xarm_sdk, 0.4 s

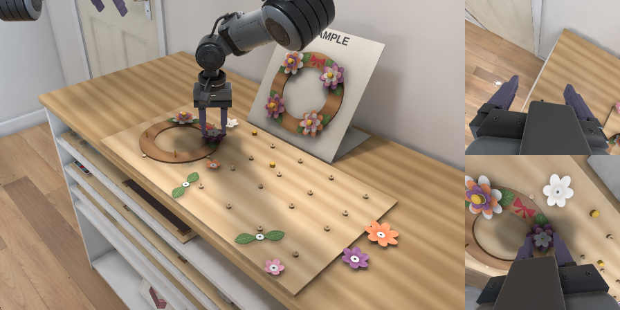R 254 -178 49, 0 0 -100, 51 -86 0, 43. L 507 380 222, 45 0 -89, 0 -100 0, 94. Base. Camera -539 -684 612, 72 40 -57, 49 -87 0
right.set_servo_cartesian([254.3, -178.3, 49.1, -180.0, -0.2, 30.9])
right.set_gripper_position(385)
left.set_servo_cartesian([507.3, 380.4, 221.9, 180.0, -26.8, 0.1])
left.set_gripper_position(850)
base.move(0.0, 0.0, 0.0)

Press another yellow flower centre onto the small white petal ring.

right.set_servo_cartesian([287.7, -210.0, 73.9, -180.0, -0.4, 25.3])
right.set_gripper_position(204)
left.set_servo_cartesian([507.5, 380.2, 222.0, 180.0, -26.9, 0.0])
